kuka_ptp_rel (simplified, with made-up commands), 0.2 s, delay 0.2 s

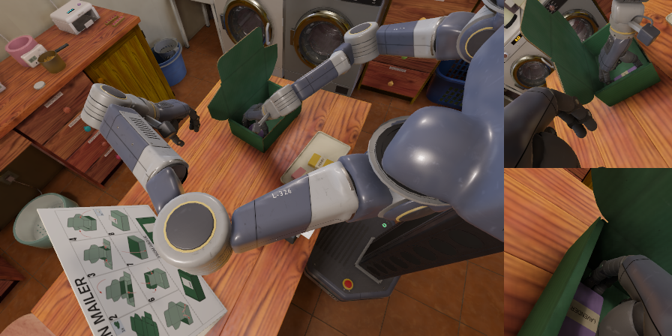R joints 3 62 -91 76 26 -74 81, 525 67 843, 1 0 -100, 100 2 1, 70, tips 15 5 125, 23 90 126, 6 91 125, -10 43 56, -22 42 51. L joints 53 95 -90 58 129 -81 -76, 557 299 1044, 2 0 -100, -19 98 0, 41, tips 15 -19 124, 24 -75 125, 6 -75 125, -10 -40 66, -21 -39 60. Torso joints 598. Base. Camera 121 453 1550, 39 -31 -87, -75 -65 -10

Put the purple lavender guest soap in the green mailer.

R: GRIP(82.0)
R: SET_thumb({thumb_x 0.0, thumb_y -5.3, thumb_z -0.1})
R: SET_index({index_x 0.0, index_y 4.5, index_z 0.3})
R: SET_middle({middle_x 0.0, middle_y 4.7, middle_z 0.0})
R: SET_ring({ring_x 0.1, ring_y -0.6, ring_z 1.0})
L: PTP_REL {A1 0.04, A2 0.01, A3 0.01, A4 0.05, A5 0.00, A6 0.01, A7 0.01}
L: GRIP(40.6)
